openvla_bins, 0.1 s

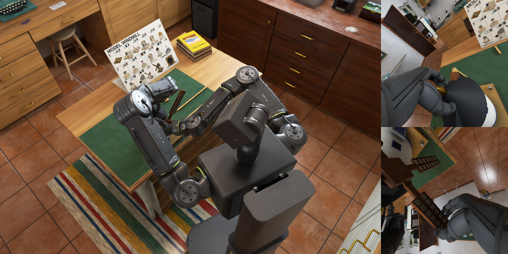R -169 -13 1166, -83 -52 22, -46 85 25, 30, tips 12 17 105, 19 59 105, 5 59 105, -8 36 47, -18 35 43. L -179 -83 1295, 2 60 80, 97 17 -16, 40, tips 12 -13 104, 20 -65 105, 5 -66 104, -8 -34 53, -18 -33 48. Base. Camera 1226, -3 -60 -80

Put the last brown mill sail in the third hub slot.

127 128 129 130 129 127 46 126 122 136 129 131 131 128 131 131 128 128 128 128 128 128 128 128 128 128 128 128 80 128 128 128 128 128 128 128 128 128 128 128 128 128 128 128 128 128 128
